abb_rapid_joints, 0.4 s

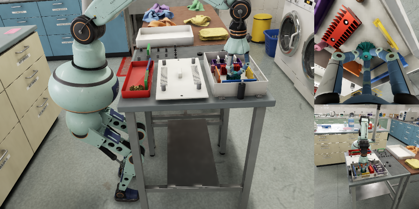R joints 17 41 69 3 61 58, 572 -176 43, 0 0 -100, 25 -97 0, 20, tips 0 -19 146, 16 7 146, -15 10 146. Torso joints 202. Base. Camera 277 -1119 513, -3 84 -54, 100 -1 -7
MoveAbsJ [16.7,40.5,68.6,3.5,60.8,57.7], vmax, fine, tool0;
g_MoveTo 20.4;
Set_thumb [0.0,-19.0,145.9];
Set_index [15.9,7.3,146.3];
Set_middle [-15.2,9.7,146.3];
Set_torso [201.9];
Set_base [0.0,0.0,0.0];

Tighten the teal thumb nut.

MoveAbsJ [16.6,40.4,68.8,3.3,60.8,113.6], vmax, fine, tool0;
g_MoveTo 6.0;
Set_thumb [0.0,-11.0,142.7];
Set_index [3.0,2.3,140.3];
Set_middle [-3.4,1.8,139.5];
Set_base [-0.2,0.1,0.0];
